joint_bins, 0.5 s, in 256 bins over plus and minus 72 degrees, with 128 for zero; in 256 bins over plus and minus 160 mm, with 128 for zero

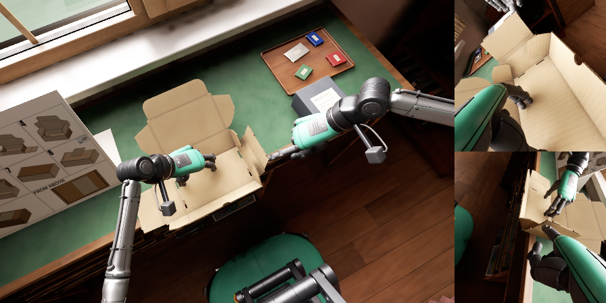R joints 30 66 -48 112 81 -58 -37, 381 -218 868, -6 -13 -99, 34 93 -14, 0, tips 32 83 87, 24 145 95, 5 40 64, -10 37 59, -21 38 54. L joints 34 20 -39 73 67 -69 -64, 481 59 796, 1 -1 -100, -8 100 -1, 77, tips 15 0 124, 23 -93 125, 5 -91 124, -10 -41 64, -22 -39 59. Torso joints 327. Base. Camera 256 43 1476, 34 -12 -93, -45 -89 -5

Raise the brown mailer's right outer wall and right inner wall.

139 111 119 130 111 117 149 0 128 128 128 127 128 128 128 128 128 128 128 128 128 128 128 128 128 128 128 128 128 128 204 128 128 128 128 128 128 128 128 128 128 128 128 128 128 128 128 128 128 128
